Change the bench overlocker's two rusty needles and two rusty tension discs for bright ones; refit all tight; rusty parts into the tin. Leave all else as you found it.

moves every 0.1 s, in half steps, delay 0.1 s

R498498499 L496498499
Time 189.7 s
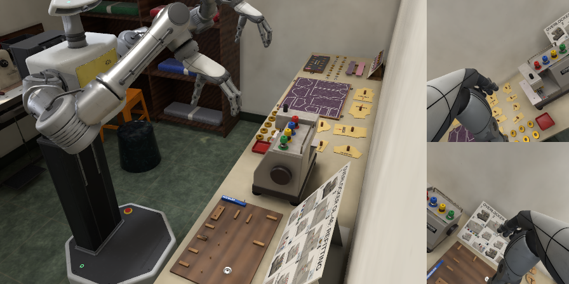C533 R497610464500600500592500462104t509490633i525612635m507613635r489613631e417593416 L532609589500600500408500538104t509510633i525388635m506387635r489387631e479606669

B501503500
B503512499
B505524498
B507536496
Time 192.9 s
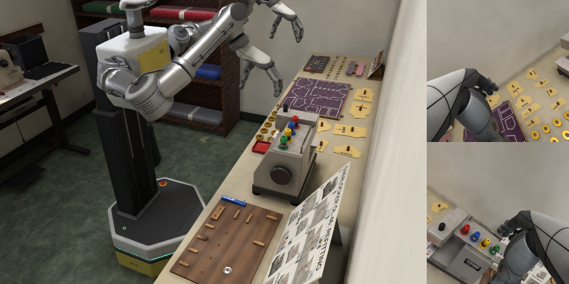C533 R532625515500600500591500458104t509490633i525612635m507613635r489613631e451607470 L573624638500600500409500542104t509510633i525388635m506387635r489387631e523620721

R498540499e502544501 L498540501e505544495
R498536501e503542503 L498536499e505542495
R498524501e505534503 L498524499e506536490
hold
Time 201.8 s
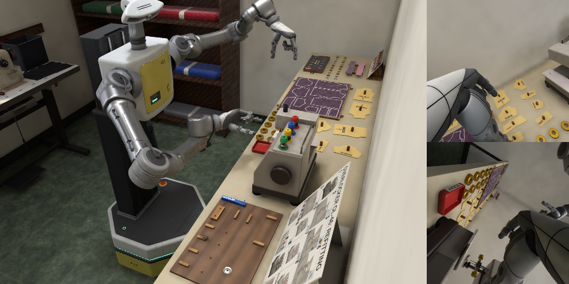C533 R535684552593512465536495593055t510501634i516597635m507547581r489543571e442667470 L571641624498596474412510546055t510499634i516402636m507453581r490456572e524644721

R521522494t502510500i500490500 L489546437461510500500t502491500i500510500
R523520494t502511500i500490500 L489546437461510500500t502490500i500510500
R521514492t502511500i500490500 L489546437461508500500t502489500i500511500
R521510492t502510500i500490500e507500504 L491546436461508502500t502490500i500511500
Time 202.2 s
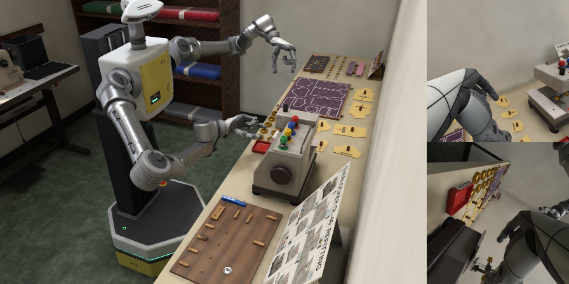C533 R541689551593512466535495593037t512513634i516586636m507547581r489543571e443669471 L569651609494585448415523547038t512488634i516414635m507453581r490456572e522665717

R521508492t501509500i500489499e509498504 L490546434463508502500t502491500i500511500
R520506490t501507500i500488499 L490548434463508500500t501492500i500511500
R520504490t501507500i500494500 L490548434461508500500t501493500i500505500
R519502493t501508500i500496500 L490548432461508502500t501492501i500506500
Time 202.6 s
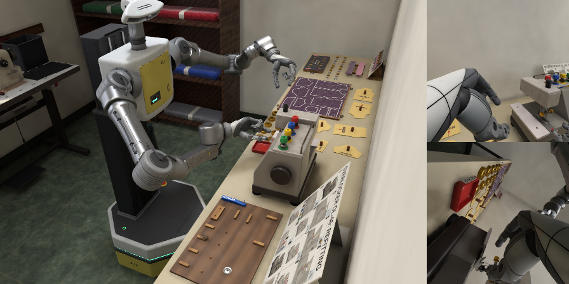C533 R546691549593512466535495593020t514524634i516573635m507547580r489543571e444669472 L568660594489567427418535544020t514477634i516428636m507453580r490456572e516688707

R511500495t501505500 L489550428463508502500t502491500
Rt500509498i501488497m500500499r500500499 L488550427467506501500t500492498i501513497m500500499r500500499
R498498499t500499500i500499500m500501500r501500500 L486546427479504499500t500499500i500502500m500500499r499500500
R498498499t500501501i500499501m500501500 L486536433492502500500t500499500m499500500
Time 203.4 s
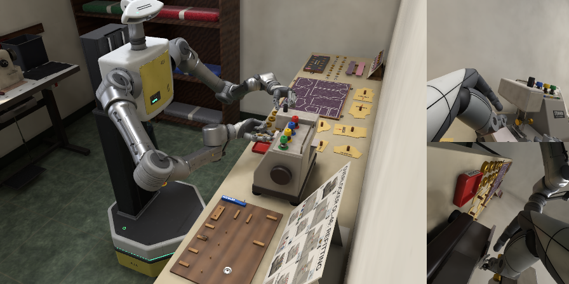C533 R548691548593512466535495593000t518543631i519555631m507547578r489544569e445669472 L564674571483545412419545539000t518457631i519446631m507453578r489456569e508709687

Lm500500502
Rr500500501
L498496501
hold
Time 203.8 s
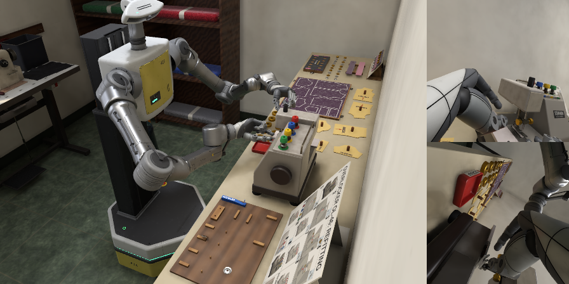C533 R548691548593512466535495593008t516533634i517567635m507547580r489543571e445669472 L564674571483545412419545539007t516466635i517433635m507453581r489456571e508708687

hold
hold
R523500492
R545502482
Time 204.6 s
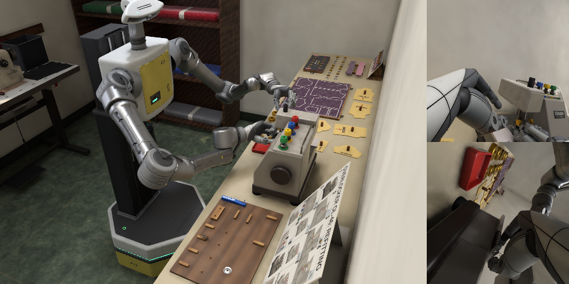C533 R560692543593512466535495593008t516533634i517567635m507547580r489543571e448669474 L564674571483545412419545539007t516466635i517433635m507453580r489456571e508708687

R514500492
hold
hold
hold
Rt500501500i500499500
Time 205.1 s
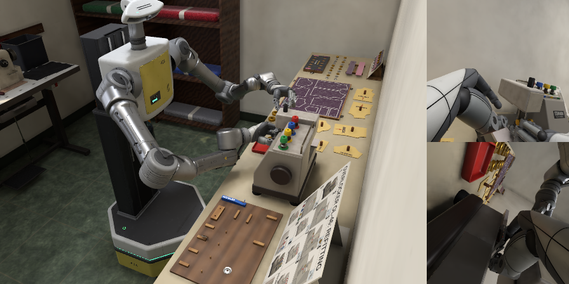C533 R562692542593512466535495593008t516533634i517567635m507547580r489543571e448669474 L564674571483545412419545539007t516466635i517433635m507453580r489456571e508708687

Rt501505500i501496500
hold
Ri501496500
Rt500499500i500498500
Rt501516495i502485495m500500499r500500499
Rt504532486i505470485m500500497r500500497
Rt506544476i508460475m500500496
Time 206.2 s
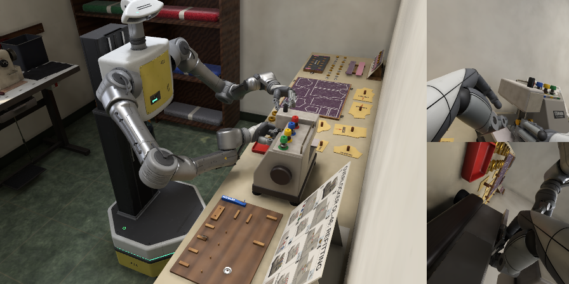C533 R562692542593512466535495593000t517538634i517562635m507547575r489544567e448669474 L564674571483545412419545539007t516466635i517433635m507453580r489456571e508708687

Rt505542477m500500497r500501497
Rt506542477m500500497r500501497
R499508502t505541477m500500497r500501497
R499518502t505541477m500500497r500501497
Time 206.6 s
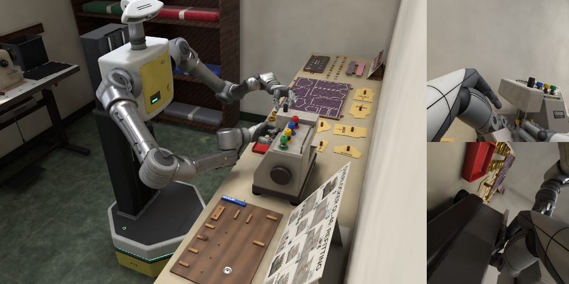C533 R562692542593512466535495593000t517538634i517562635m507547572r489544563e448670474 L564674571483545412419545539007t516466635i517433635m507453580r489456571e508708687

Rt506541477m500501497
Rt506541477r500501499
R498502501t505541477m500501498r500502499
R496498501t505541478
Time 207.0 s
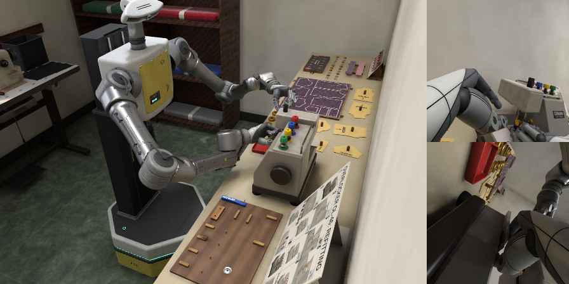C533 R562694542593512466535495593001t517538634i517562635m507548569r489546561e448671475 L564674571483545412419545539007t516466635i517433635m507453580r489456571e508708687

R494496502t505541477
R491498505t505541477i509460475
Rt505541477
R494498502t505541477
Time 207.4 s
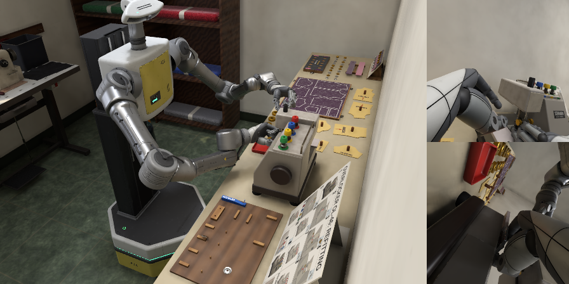C533 R561694543593512466535495593001t517539634i517563635m507548568r489547560e448670474 L564674571483545412419545539007t516466635i517433635m507453580r489456571e508708687

Rt505541477
Rt505541478
R494498502t504538480i508462478
R480496510t503531486i507468484
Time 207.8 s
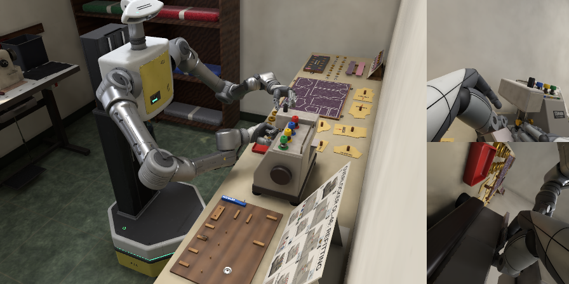C533 R561693543593512466535495593001t517539633i517563635m507548568r489547560e448670474 L564674571483545412419545539007t516466635i517433635m507453580r489456571e508708687

R462494519t502527489i505472487
R443486526t502524491i505476489e492492492
R436470530t501522492i504478491e493484489
R451438524t501521492i504480491e503462487
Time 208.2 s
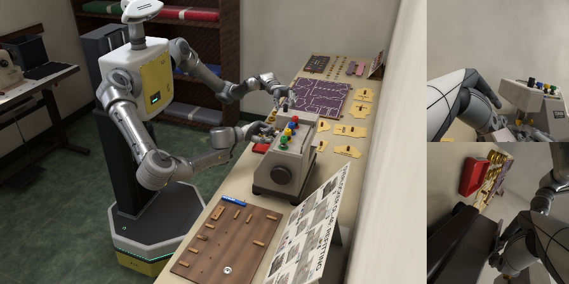C533 R551692547593512466535495593002t516538634i517563635m507548568r489547560e446669472 L564674571483545412419545539007t516466635i517433635m507453580r489456571e508708687

R473410514t501520493i504481492e513440486
R489394505t501519494i503482493e517422485
R496390501t501518494e515416486
R498388501t501518494i501483494e514412490
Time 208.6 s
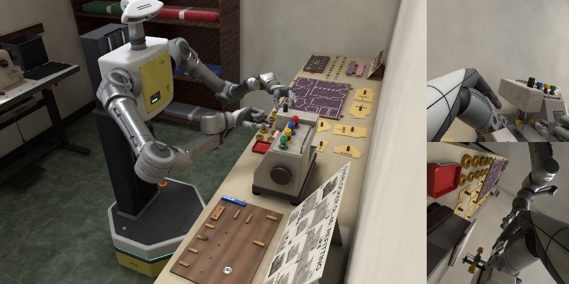C533 R546672550593513466535495594002t516537634i518563635m507548568r489547560e448653469 L564674571483545412419545539007t516466635i517433635m507453580r489456571e508708687

R502392499t501517494e511414493
R518418491t501517494i503483494
R538448481t501517494
R549478476t500517494i502484493
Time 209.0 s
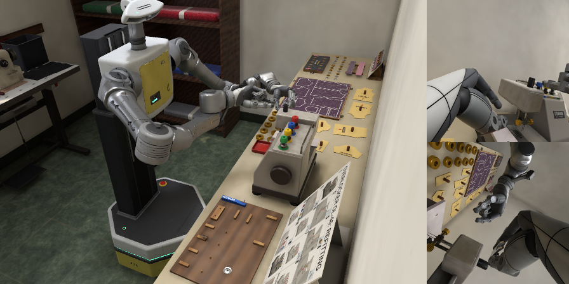C533 R549653548593513466535495593002t516537634i518563635m507548567r489547560e450639468 L564674571483545412419545539007t516466635i517433635m507453580r489456571e508708687

R549492476t501516494
R531500483t501516494
Rt501517494i503484494
R496498501499500498500t501517494
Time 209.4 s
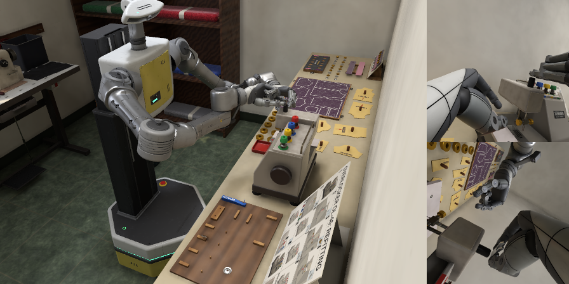C533 R558652544593513466535495593003t516537634i517562635m507548567r489547560e451639469 L564674571483545412419545539007t516466635i517433635m507453580r489456571e508708687

Rt501517494
Rt500517494
Rt501517494
R498498501t501517494
R501498498t501517494
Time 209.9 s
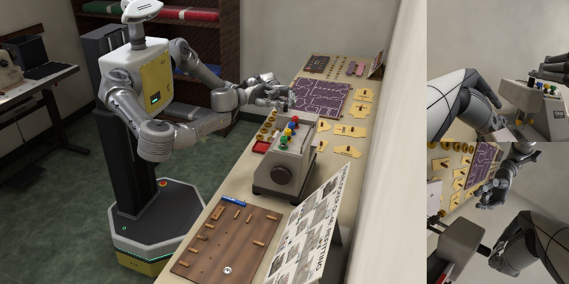C533 R558651544593512465535495593002t516537634i518563635m507548567r489547560e451639469 L564674571483545412419545539007t516466635i517433635m507453580r489456571e508708687

R507500494t501517494
R511502493t501517494
R509504494t501517494
Rt501517494
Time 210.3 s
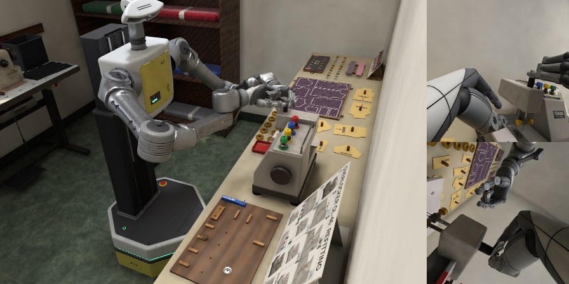C533 R560652543593512465535495593002t516537634i518563635m507548567r489547560e451640469 L564674571483545412419545539007t516466635i517433635m507453580r489456571e508708687

Rt501517494
R498498501t501517494
Rt501517494
Rt501517494
Rt500508498i501492498
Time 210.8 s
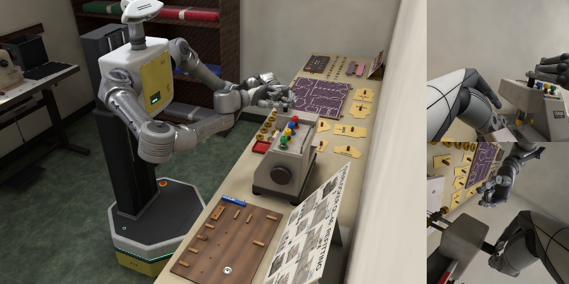C533 R560652543593512466535495593002t516537634i518563635m507548567r489547560e451640469 L564674571483545412419545539007t516466635i517433635m507453580r489456571e508708687

Rt500499500i500499500
Ri500501500
hold
Rt500500499i500501500
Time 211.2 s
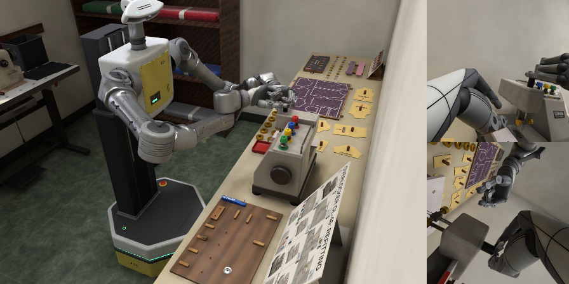C533 R560652543593512465535495593005t516535634i518564635m507548567r489547560e451640469 L564674571483545412419545539007t516466635i517433635m507453580r489456571e508708687

Rt500499500i500501500
Rt500497500i500503500
hold
Rm500500502r500499503
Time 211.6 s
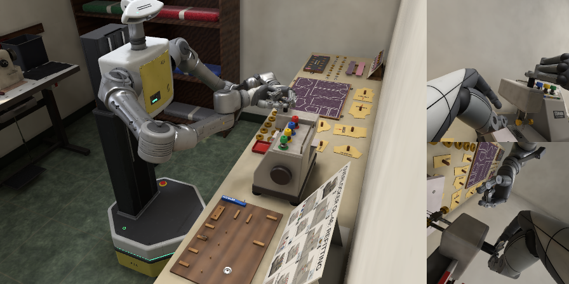C533 R560652543593512465535495593009t516533634i518567635m507548567r489547560e451640469 L564674571483545412419545539007t516466635i517433635m507453580r489456571e508708687

Ri499502500m500497505r500497506
Rm500499508r500497507
Rm500500505r500498507
Rm500500503r500499505
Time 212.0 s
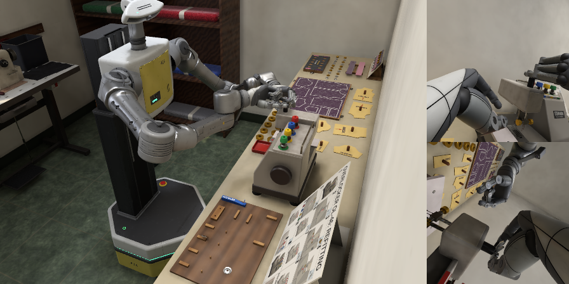C533 R560652543593512465535495593010t516532634i517569635m507547574r489544567e451640469 L564674571483545412419545539007t516466635i517433635m507453580r489456571e508708687

Rm500501504r500500504
Rr500500502
R485498506m499501504
R461496517e498490499
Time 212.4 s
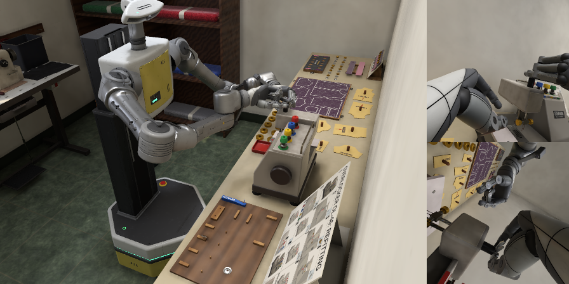C533 R560652543593512465535495593010t516532634i517569635m507548578r489544571e451640469 L564674571483545412419545539007t516466635i517433635m507453580r489456571e508708687

R445494525m500500502
R439494529
R454496523
R478496510
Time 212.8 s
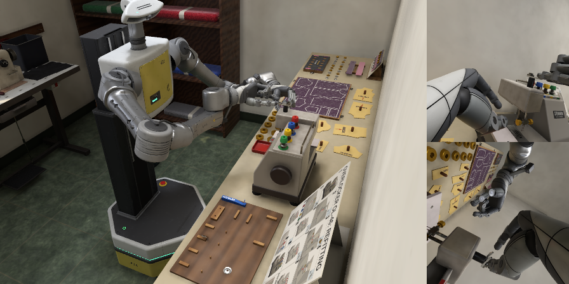C533 R548652548593512466535495593010t516532634i517569635m507547580r489544571e449639468 L564674571483545412419545539007t516466635i517433635m507453580r489456571e508708688

hold
hold
hold
R491506498486494502500t500501500i500499500
R484512496473488501500t500506498i500493498m500500499r500500499
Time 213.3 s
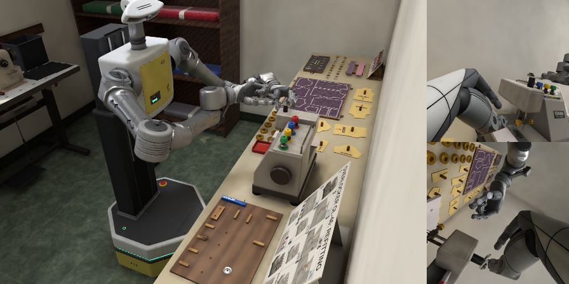C533 R548652549593512466535496594010t516532634i517569635m507547580r489544571e449637467 L564674571483545412419545539007t516466635i517433635m507453580r489456571e508708687

R481516493467486501500t500501500i500499500m500499500r500500501
R483516492465484499500t501507498i501494498m500500499r500500499
R484514494465484499500t501511497i502490497m500500496r500500497
R482516495465484501500t499498501i499502501m500500501r500500501e484454494
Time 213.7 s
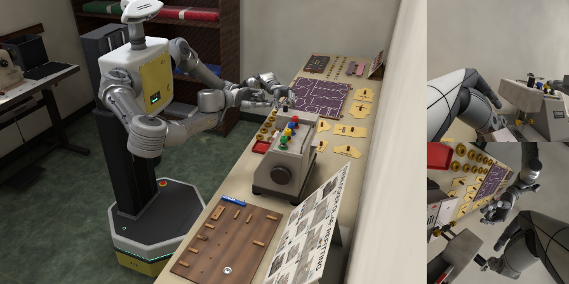C533 R545655547597504474524520595003t516537633i517564634m507547579r489544571e444631465 L564674571483545412419545539007t516466635i517433635m507453580r489456571e508708687

R482516495467484501500t499498501i499502501m500500501r500500501
R481514493467484501500t498491503i498508503r500500502
R481514493466484503500t499496501m499500501
R484514494466486503500
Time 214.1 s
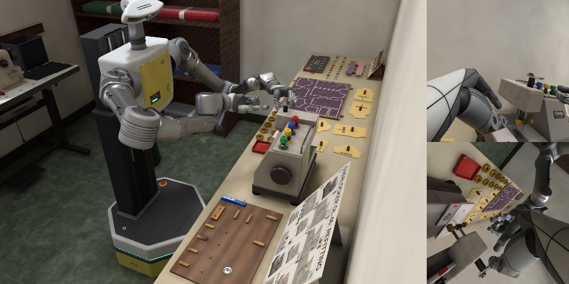C533 R541659546599499486513544589005t516535634i517566635m507547580r489544571e441621464 L564674571483545412419545539007t516466635i517433635m507453580r489456571e508708687

R484514494467486501500
R484514494467484501500 L498500499
R484514494465484501500 L494506485
R484514494465486501500 L492512471
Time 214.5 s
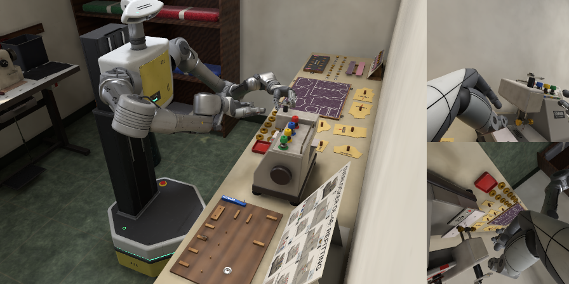C533 R538662545600497498503566575007t516534634i516567636m506547580r489544571e439612465 L564674570483545412419545539007t516466635i517433635m507453580r489456571e508709686

R483514492465486501500 L492516465498500501500
R483512492465486501500 L492516465
R484512494467486501500 L492516465
R482514496467484501500 L493516467499500498500
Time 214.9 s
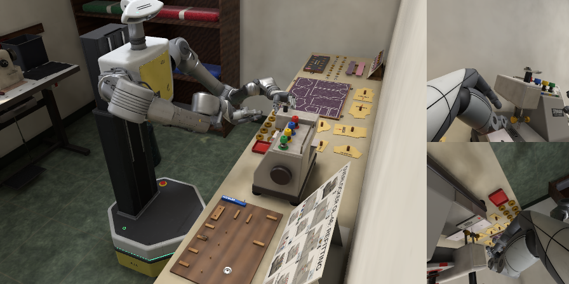C533 R535665544599498510496583556007t516534634i516567636m506547580r489544571e439602468 L563678562483544412419545538007t516466635i517433635m507453580r489456571e507712679

R484514494466484503500 L495510481
R486512494466486503500 L496502493
R492514492469484508500
R501518487473484516500 L499498502
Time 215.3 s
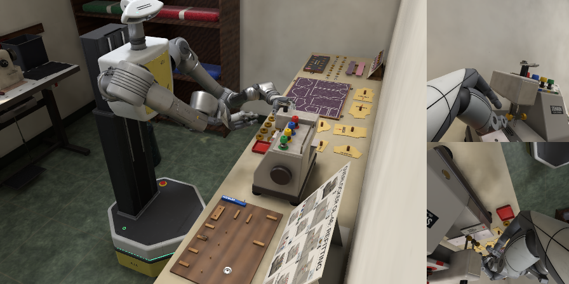C533 R531669543598503522489594532007t516534634i516567636m506547580r489544571e440591474 L562680559483544412420546538007t516466635i517433635m507453580r489456571e506714676

R515520479486488525500
R529520476501494533500
R535516476509496535500
R535514478514498536500
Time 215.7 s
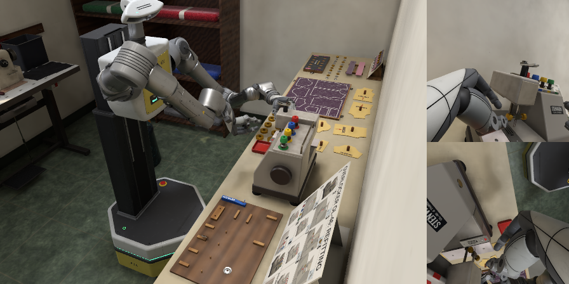C533 R535675539593524529469592525007t516534634i516567636m506547580r489544571e444584480 L562680559483544412420546538007t516466635i517433635m507453580r489456571e506714676

R536512480516500535500
R535512482516502535500
R532508489515500533500e547510527
R531502498515500533500e545522519
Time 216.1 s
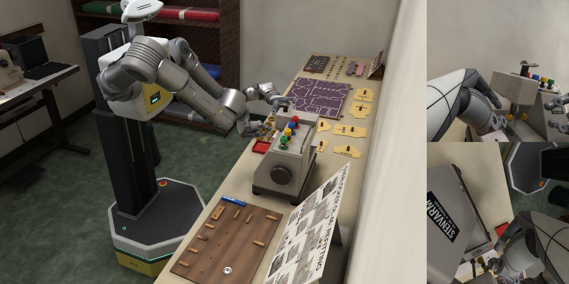C533 R543678534584543534446577535008t516534634i516567636m506547580r489544571e452584485 L562680559483544412420546538007t516466635i517433635m507453580r489456571e506714676

R525500501515500533500e546530516
R521500502515500531500e544530517
R513500503509500518500e530522511
Re513512503
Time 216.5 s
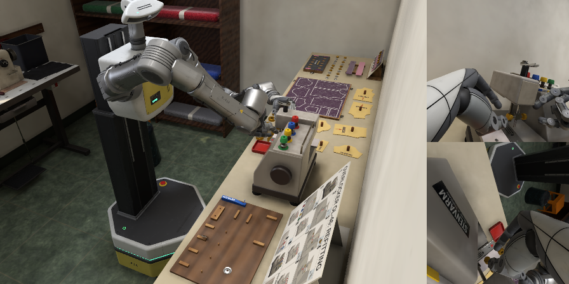C533 R548679535572558539430558542008t516534634i516567636m506547580r489544571e459588488 L562680559483544412420546538007t516466635i517433635m507453580r489456571e506714676

R497498503500500500500
R496498501
hold
hold
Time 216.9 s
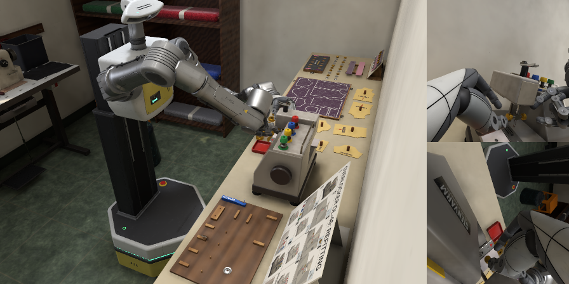C533 R548679535571558540430557542008t516534634i516567636m506547580r489544571e460589488 L562680559483544412420546538007t516466635i517433635m507453580r489456571e506714676

R498498501
R505504505 L496502493
R518514514e521530501 L495508481
R523520516e527542499 L495512474
R522518513e523536500 L495512474
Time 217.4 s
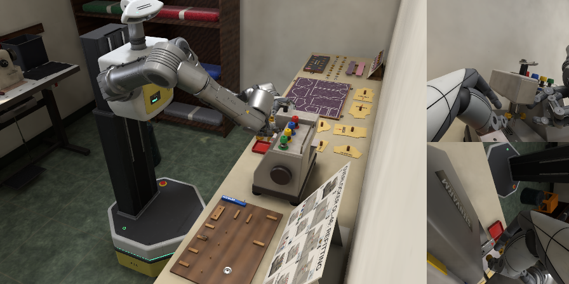C533 R551682537571558540430557542008t516534634i516567636m506547580r489544571e463593488 L561682556483544412420546538007t516466635i517433635m507453580r489456571e505715673

R513510511 L494508479
L493506483
L492504488
hold
